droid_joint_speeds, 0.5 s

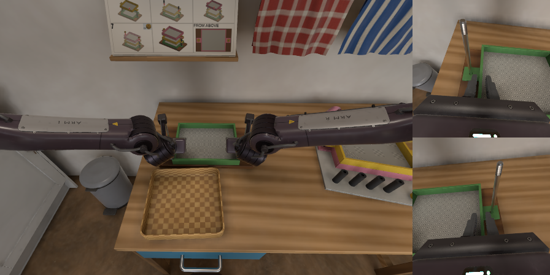R joints 101 34 -121 109 -46 -45 -24, 590 -122 82, 75 -1 -67, -1 -100 1, 19. L joints 97 37 -118 108 -43 -46 -31, 592 122 78, 74 -1 -67, -2 -100 0, 19. Torso joints 686. Base. Head 0 47. Camera 136 0 596, 68 0 -73, 0 -100 0

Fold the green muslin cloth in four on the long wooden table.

[0.21, 0.31, 0.18, 0.24, -0.40, 0.36, 0.35, 0.73, 0.19, 0.27, 0.22, 0.21, -0.52, 0.36, 0.45, 0.73, -0.001, 0.000, 0.000, 0.000, 0.00, 0.00]
